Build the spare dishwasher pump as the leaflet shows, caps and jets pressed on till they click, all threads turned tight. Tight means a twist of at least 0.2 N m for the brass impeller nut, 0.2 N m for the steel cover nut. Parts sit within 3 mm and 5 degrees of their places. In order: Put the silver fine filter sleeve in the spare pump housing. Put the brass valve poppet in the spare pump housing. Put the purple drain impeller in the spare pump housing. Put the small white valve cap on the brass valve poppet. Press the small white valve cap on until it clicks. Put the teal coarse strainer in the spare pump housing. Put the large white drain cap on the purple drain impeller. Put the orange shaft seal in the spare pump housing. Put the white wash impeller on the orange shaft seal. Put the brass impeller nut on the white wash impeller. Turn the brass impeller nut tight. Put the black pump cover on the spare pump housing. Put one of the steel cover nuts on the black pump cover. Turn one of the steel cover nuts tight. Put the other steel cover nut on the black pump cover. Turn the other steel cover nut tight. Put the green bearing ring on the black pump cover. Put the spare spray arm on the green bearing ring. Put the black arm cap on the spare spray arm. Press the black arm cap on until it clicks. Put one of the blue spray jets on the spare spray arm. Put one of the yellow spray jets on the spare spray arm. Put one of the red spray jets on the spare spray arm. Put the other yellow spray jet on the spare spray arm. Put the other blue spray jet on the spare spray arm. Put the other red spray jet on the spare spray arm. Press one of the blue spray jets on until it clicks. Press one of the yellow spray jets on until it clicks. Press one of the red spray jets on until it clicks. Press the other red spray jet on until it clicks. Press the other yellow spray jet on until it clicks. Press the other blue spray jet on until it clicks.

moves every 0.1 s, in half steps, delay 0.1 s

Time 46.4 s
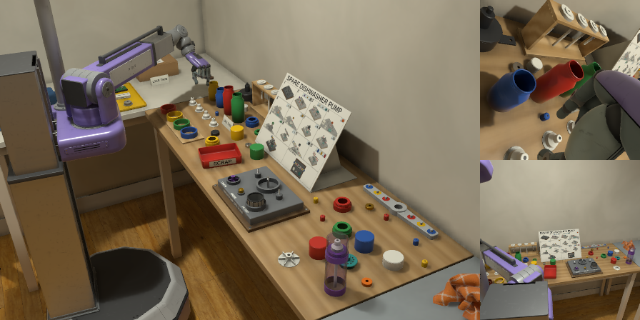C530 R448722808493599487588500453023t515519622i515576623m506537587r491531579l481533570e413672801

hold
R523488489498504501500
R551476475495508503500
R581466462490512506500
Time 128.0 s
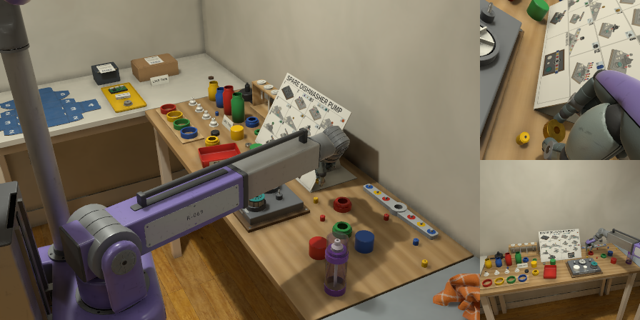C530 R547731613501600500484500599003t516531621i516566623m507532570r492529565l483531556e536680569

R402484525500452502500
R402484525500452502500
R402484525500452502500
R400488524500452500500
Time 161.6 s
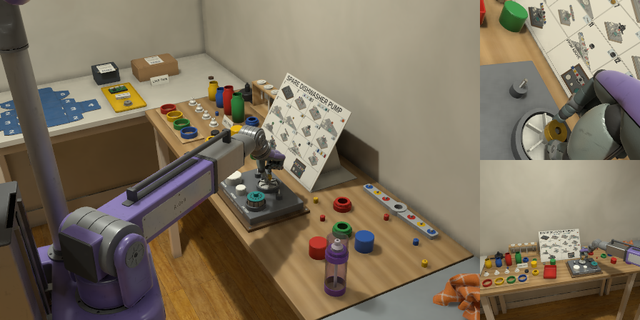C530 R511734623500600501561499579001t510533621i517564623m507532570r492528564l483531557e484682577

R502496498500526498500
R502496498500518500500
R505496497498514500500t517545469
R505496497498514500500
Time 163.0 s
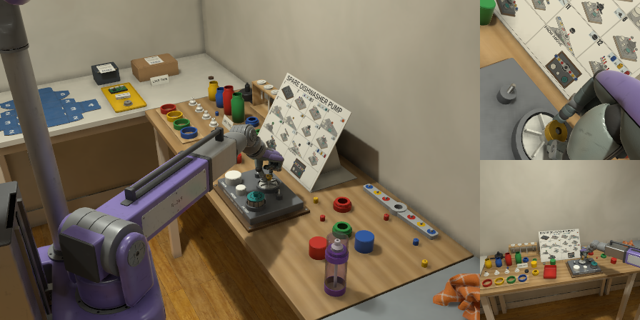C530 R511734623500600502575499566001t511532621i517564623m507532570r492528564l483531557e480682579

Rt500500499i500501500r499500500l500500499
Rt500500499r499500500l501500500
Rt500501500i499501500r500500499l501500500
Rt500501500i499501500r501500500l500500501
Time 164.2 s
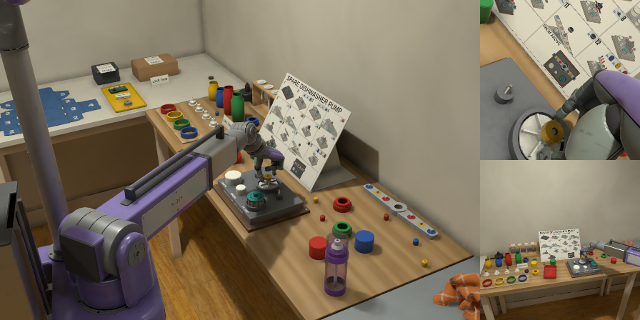C530 R511731622500600500576500565016t515524621i516574623m506536585r491531577l482532569e480679579

R470448450i499498500
R465458439t500495501
R467470445
R477484464
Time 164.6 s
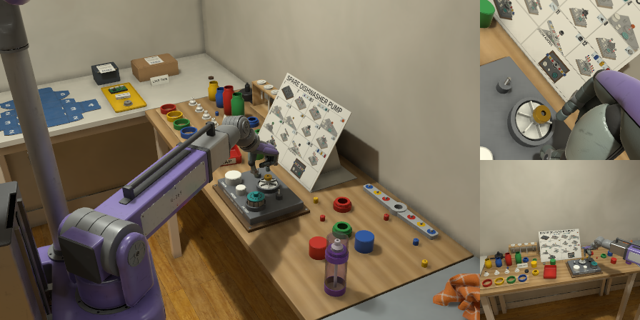C530 R505722612500600500576500565016t515523622i515572623m506536587r492531579l482532570e474672569

R489492483
hold
R500498498
hold
hold
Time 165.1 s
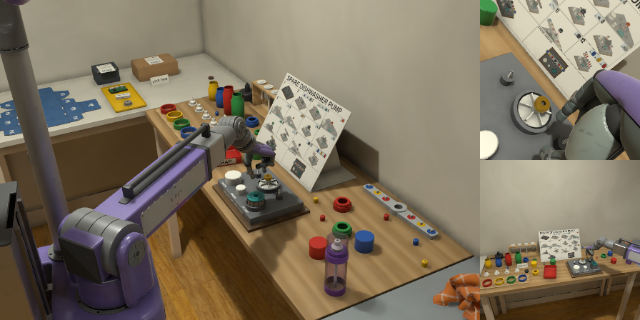C530 R503722610500600500576500565016t515523622i515572623m506536587r492531579l482532570e473672567

R500498498 B500503500
B500507500
B500513500
B500519500
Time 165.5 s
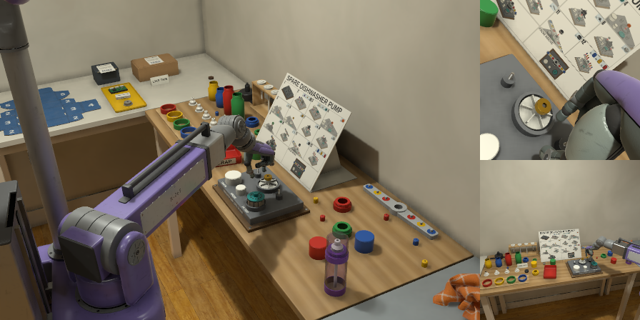C530 R503722613500600500576501565016t515523622i515572623m506536587r492531579l482532570e472672570

B501524500
B501529500
B501535499
B500539499
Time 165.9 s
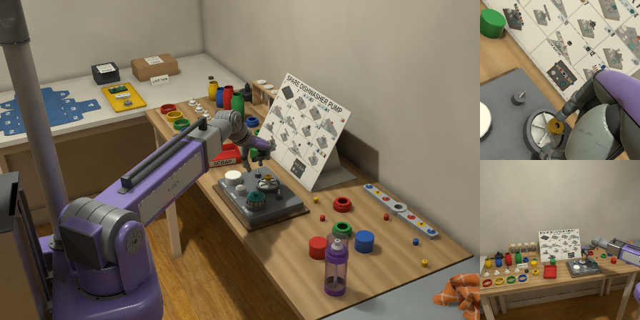C530 R500722624500600500576501565016t515523622i515572623m506536587r492531579l482532570e469672581

B501544499
B501548500
B501553500
B501556499
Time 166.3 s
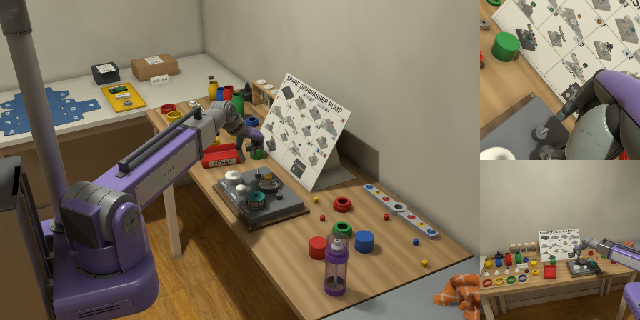C530 R495722643500600500576501565016t515523622i515572623m506536587r492531579l482532570e464672600

B501561499
B501564499
B501567499
B501569499
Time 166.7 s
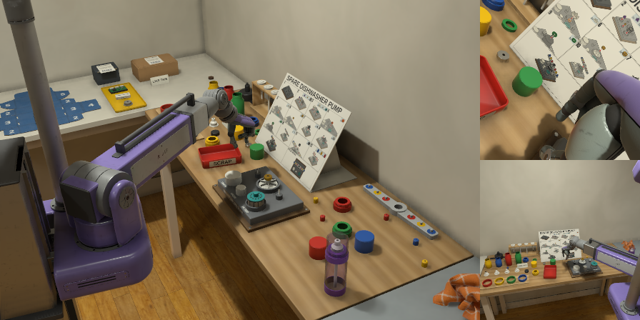C530 R488722668500600500576501565016t515523622i515572623m506536587r492531579l482532570e457672625

B501572500
B501574500
B502576499
B502576499
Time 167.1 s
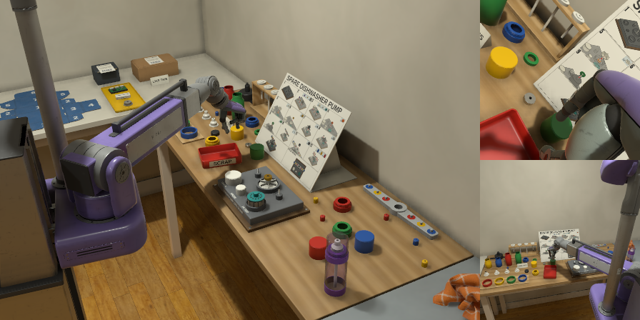C530 R480722698500600500576501565016t515523622i515572623m506536587r492531579l482532570e449672655

B501577499
B501577499
B501577499
B502577499
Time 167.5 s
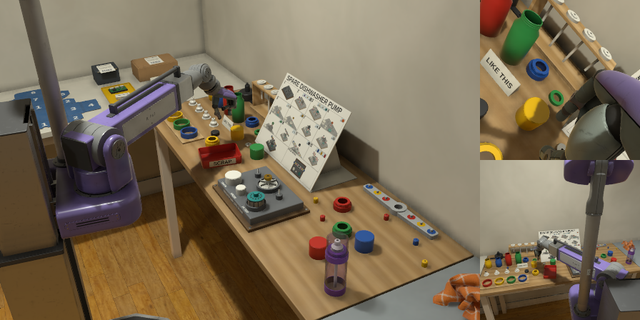C530 R472722728500600500576501565016t515523622i515572623m506536587r492531579l482532570e441672686

B502576499
B502574499
B501573499
B501572499
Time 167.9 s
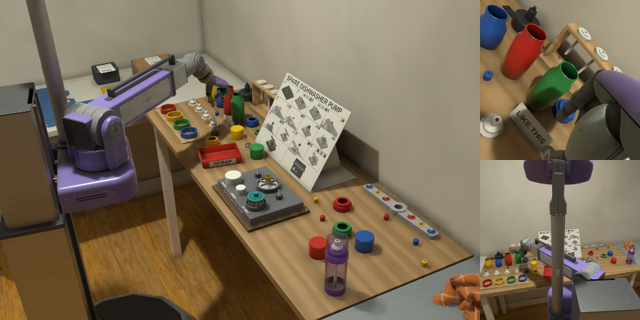C530 R465722758500600500577501564016t515523622i515572623m506536587r492531579l482532570e434672715

B501569499
B501566500
B501563500
B501560499
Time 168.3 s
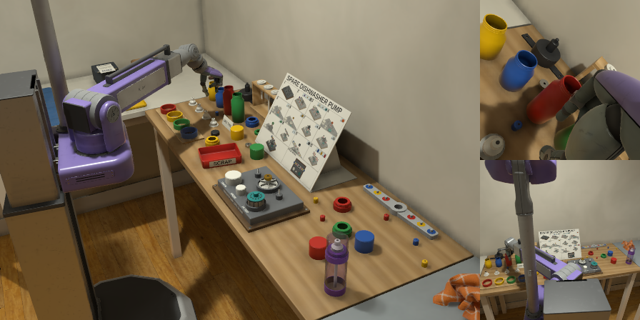C530 R458722785500600500577501564016t515523622i515572623m506536587r492531579l482532570e427672742

B501555499
B501551499
B501548500
B501542500
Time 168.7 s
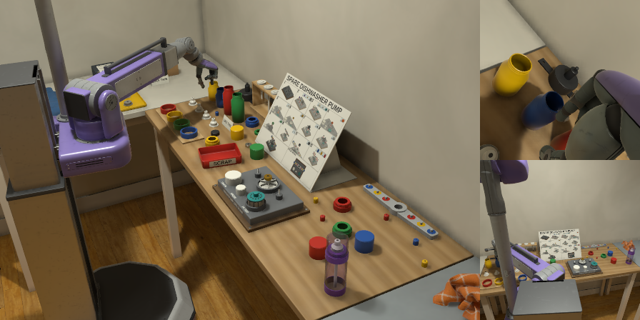C530 R453722806500600500577501564016t515523622i515572623m506536587r492531579l482532570e421672763

B501538500
B500532499
B500528499
B500523500
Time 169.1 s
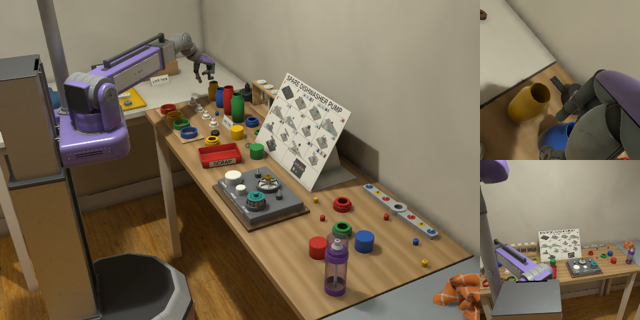C530 R449722820500600500577501564016t515523622i515572623m506536587r492531579l482532570e418672777

B501517500
B501512500
hold
hold
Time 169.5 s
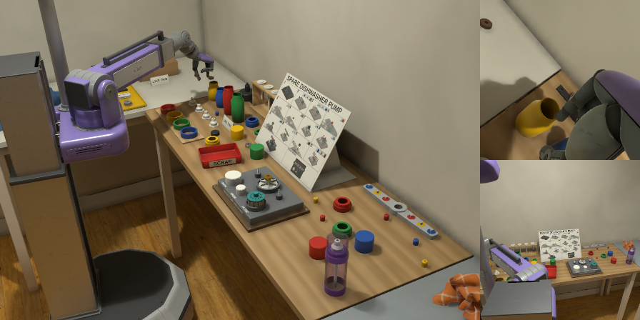C530 R448722825500600500577501564016t515523622i515572623m506536587r492531579l482532570e417672782

hold
hold
hold
R526498501500504500500
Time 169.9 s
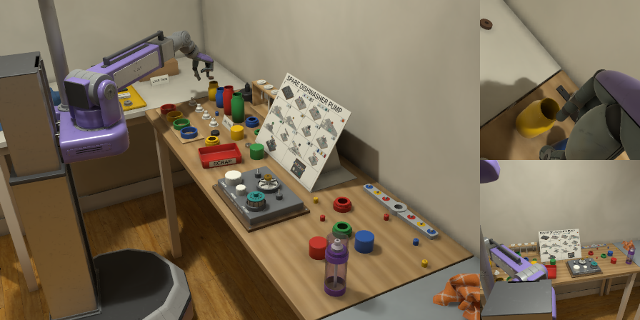C530 R448722825500600500577501564016t515523622i515572623m506536587r492531579l482532570e417672782

R556498506500508500500
R592502511500514500500
R611506515500516500500
R625510516500518498500
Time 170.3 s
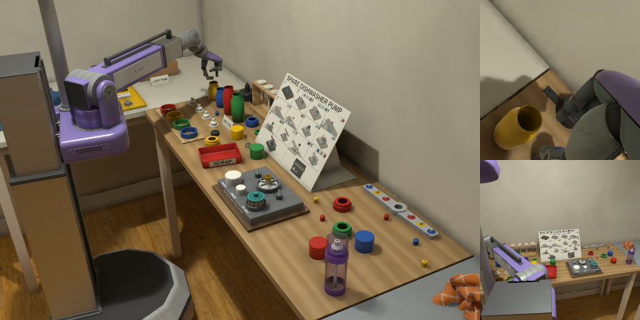C530 R464722827499600499582501557016t515523622i515572623m506536587r492531579l482532570e430672787

R630516515502520498500
R623524516502520498500
R612526513500518498500
R586522510500514498500
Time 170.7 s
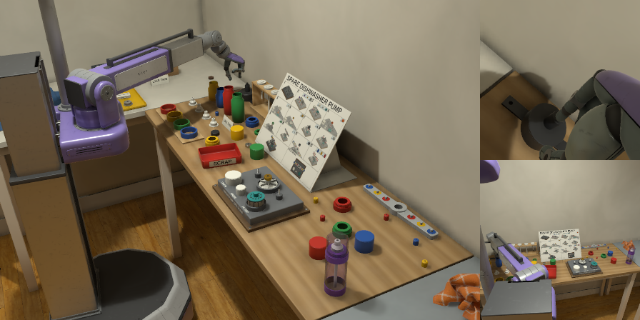C530 R489727830499600500589501546016t515523622i515572623m506536587r492531579l482532570e451676795

R562516507500510498500
R532508503
R511502498500502498500
hold
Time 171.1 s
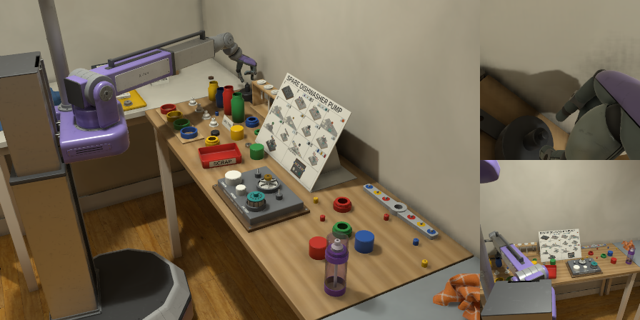C530 R498730832499600500591501542016t515523622i515572623m506536587r492531579l482532570e458678797

hold
hold
R496516501
R493534505t500502500i500499500
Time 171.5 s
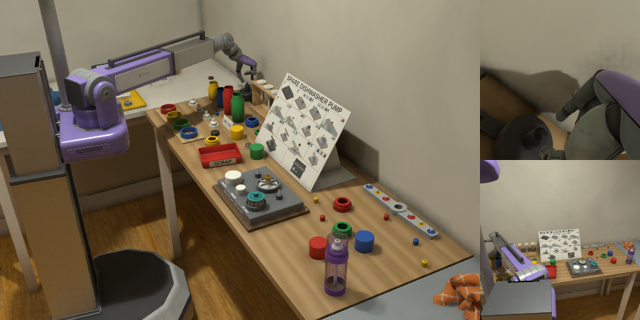C530 R498731831500600500591500542016t515523622i515572623m506536587r492531579l482532570e458679797

R495544503t500505500i500496500
R498538502t500505500
R498524498t500505500i500495500
Rt500504500i501495499
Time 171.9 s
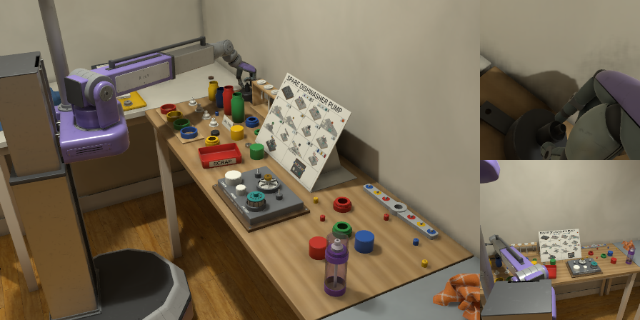C530 R497739832500600500591500542009t515528622i515568623m506536587r492531579l482532570e457686798

Rt500504500i501495499
Rt500504500
Rt500502499i500499500r500500499
Rt501507497i501495499m500499497r500499497l501500498
Rt501510496i501490498m500498496r500499496l502499496
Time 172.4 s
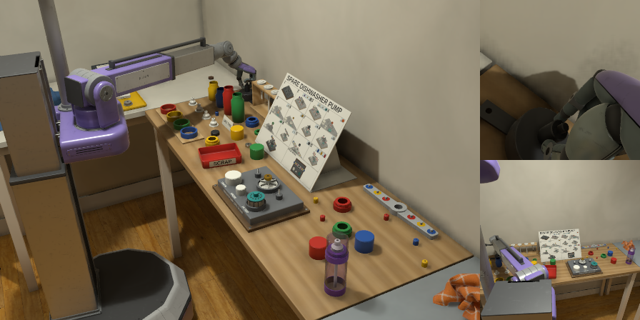C530 R497739832500600500591500542006t515530622i516566622m506536586r492531578l482532570e457686798

Rm500498496r500499496
Rm500498496r500499496l502499496
Rm500498496r500499496l501499496
Rm500499496r500499496l501499496
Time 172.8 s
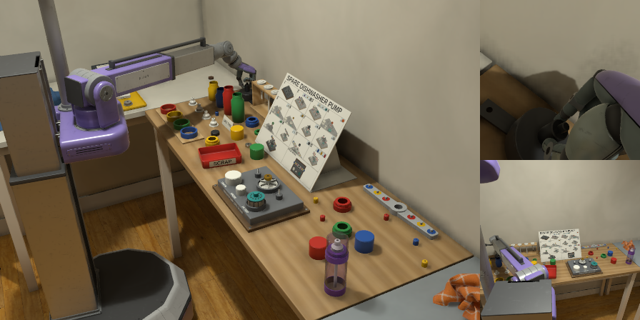C530 R497739832500600500591500542003t515531621i515565622m506534581r492530574l484530564e457686798

Rm500499496r500499496l501499496
Rm500499496r500499496l501500497
R498482498m500499496r500499496
R498454498m500499496r500499496l500500498
R498418498m501499496r500499496l500500498
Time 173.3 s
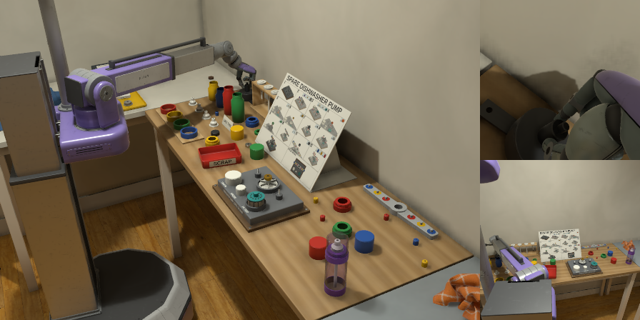C530 R497737832500600500591500542003t515531621i515565622m506533576r492528569l484530560e457683798

R498390498t501508498m500499496r500500496l500501499
R500370498
R500364498m500500497r500500497l500501499
R499362496
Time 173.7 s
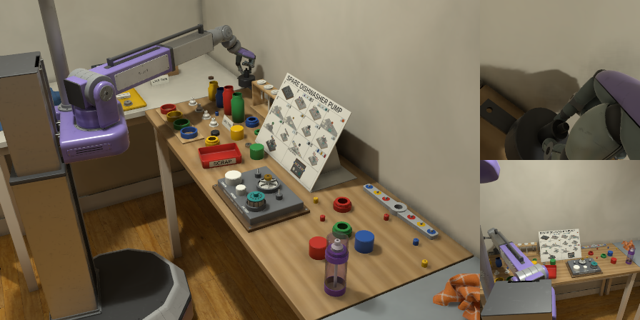C530 R497715832500600500591500542003t515530621i515565622m507532572r492528566l483531558e457663798

R500362492
R503366478
R507376455
R512394425
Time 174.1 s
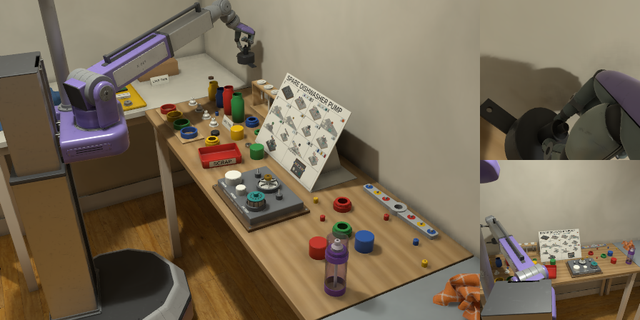C530 R498687830500600500591500542003t515530621i515565622m507532570r492528565l483531557e458640794

R515418397
R517444379
R519464369500498500500
R520474367
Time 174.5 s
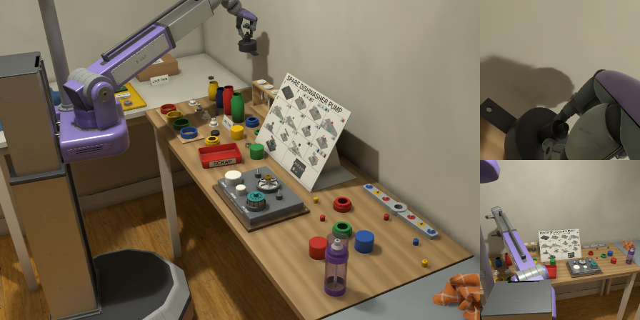C530 R501672809500600500591500542003t515530621i515565622m507532570r492528565l483531557e460629774

R520478363
R519478363
R519480363
R518480365
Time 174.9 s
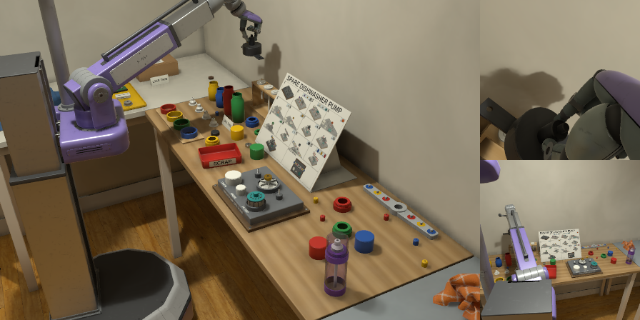C530 R505668781500600501590500543003t515530621i515565622m507532570r492528565l483531557e462627749

R516482364
R515484362
R512486364
R513488362
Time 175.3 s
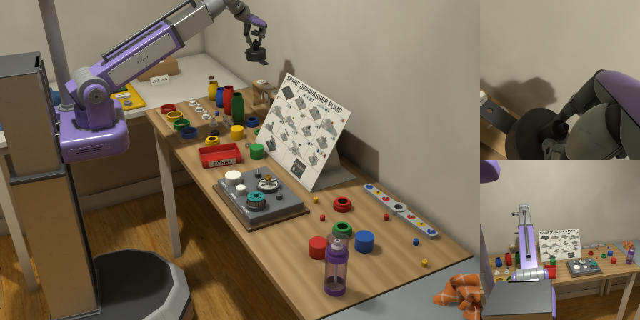C530 R508665754500600501590500543003t515530621i515565622m507532570r492528565l483531557e464625726

R510490363
R509492361
R506496362
R504498364
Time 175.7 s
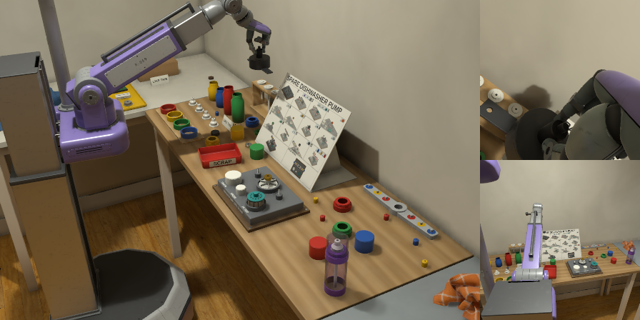C530 R510664726500600501590499543003t515530621i515565622m507532570r492528565l483531557e464624703

R502500362
R502504362
R502508364
R502510364
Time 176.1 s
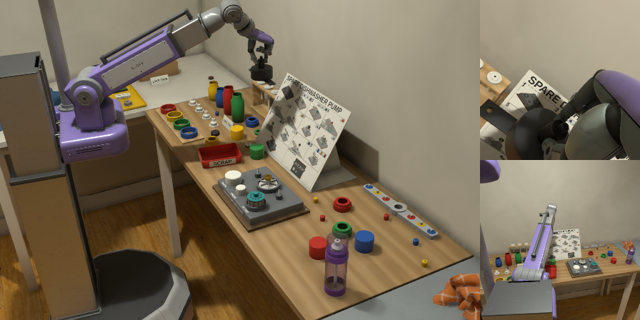C530 R511664698500600501590499543003t515530621i515565622m507532570r492528565l483531557e465625680

R501512361
R500514365
R502518364498498500500
R502520365
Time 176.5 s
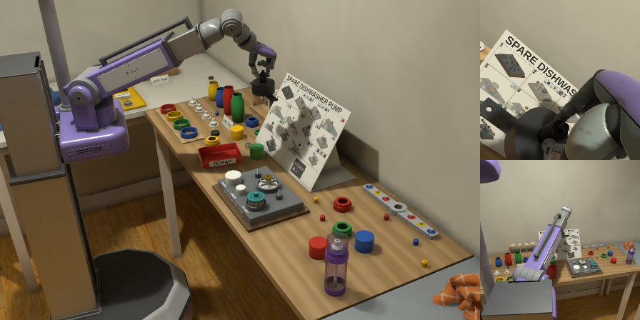C530 R511667670500600501590499543003t515530621i515565622m507532570r492528565l483531557e465628657

R500522365
R499528367
R500536371
R500556382
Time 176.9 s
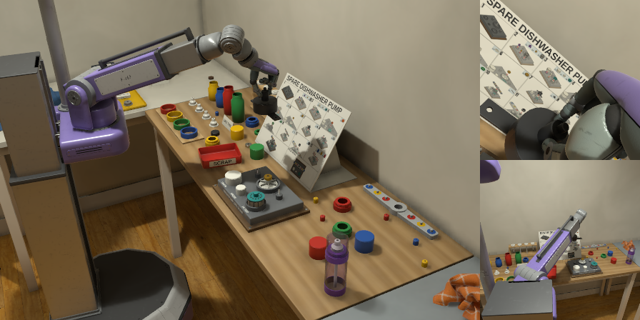C530 R511673643500600501590499544003t515530621i515565622m507532570r492528565l483531557e467632634

R500580402
R499604426
R499620457
R498624481t500509497m500501499r500501498
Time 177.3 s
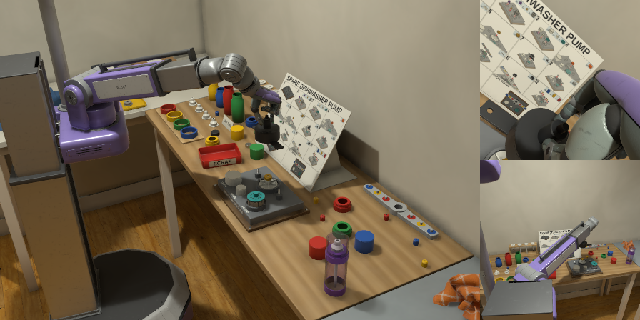C530 R512691624500600501590499544003t515530621i515565622m507532570r492528565l483531557e467649620

R499618496
R498594502
R498570502500500500500
R500540502
